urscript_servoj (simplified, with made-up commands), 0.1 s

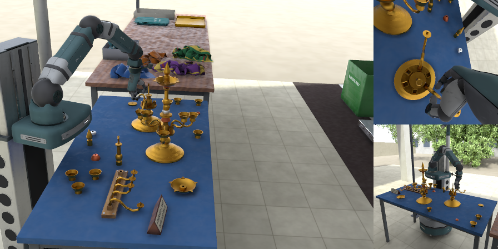R joints -80 46 79 56 -162, 194 592 148, 29 52 -81, -39 -71 -59, 10, tips 18 29 106, 17 65 108, 6 44 74. Torso joints 582. Base. Camera 1007 -1254 931, -26 87 -42, 95 31 4
servoj([-1.3898, 0.8012, 1.3754, 0.9800, -2.8215])
rq_move(228)
set_thumb([0.018, 0.029, 0.106])
set_index([0.017, 0.065, 0.108])
set_middle([0.006, 0.044, 0.074])
set_torso([0.582])
set_base([0.000, 0.000, 0.0000])

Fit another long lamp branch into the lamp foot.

rq_move(231)
set_thumb([0.018, 0.032, 0.106])
set_index([0.018, 0.062, 0.108])
set_middle([0.006, 0.043, 0.074])
set_base([0.000, 0.000, 0.0006])
